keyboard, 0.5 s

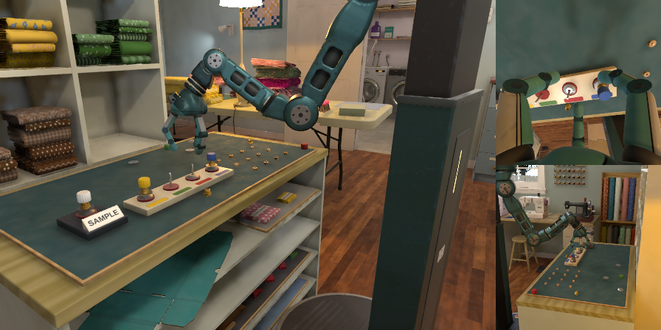R -168 258 943, -6 100 -1, 97 6 23, 69, tips 0 -42 152, 38 22 151, -38 22 151. Base. Camera 1145, 0 32 95, 100 1 0

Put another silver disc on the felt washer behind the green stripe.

> a26 r30 w108 k1 e15 j7 thumb 0 -1 0
